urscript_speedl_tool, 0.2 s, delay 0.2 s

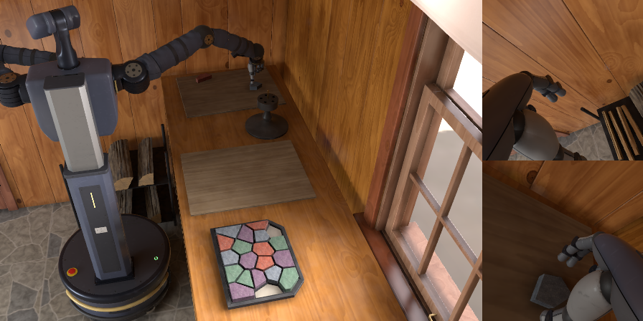R 54 1255 2124, -1 100 -1, 4 1 100, 69, tips 15 4 124, 23 88 125, 6 89 125, -10 40 66, -21 39 59. L -782 1198 1933, 0 100 0, 35 0 -94, 85, tips 15 3 125, 24 -97 125, 6 -97 126, -10 -40 66, -21 -39 59. Base. Camera 2143, 0 64 76, 100 0 0

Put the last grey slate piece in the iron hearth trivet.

speedl(in_tool([-0.003, 0.001, 0.002, 0.00, 0.00, 0.00]), a=5) # right
rq_move(72) # right
set_thumb([0.000, 0.000, 0.000]) # right
set_index([0.000, 0.000, 0.000]) # right
set_middle([0.000, 0.000, 0.000]) # right
set_ring([0.000, 0.000, 0.000]) # right
set_little([0.000, 0.000, 0.000]) # right
speedl(in_tool([0.000, 0.000, 0.000, 0.00, 0.00, 0.00]), a=5) # left
rq_move(28) # left
set_thumb([0.000, 0.000, 0.000]) # left
set_index([0.000, 0.000, 0.000]) # left
set_middle([0.000, 0.000, 0.000]) # left
set_ring([0.000, 0.000, 0.000]) # left
set_little([0.000, 0.000, 0.000]) # left
set_base([0.000, 0.000, 0.00])
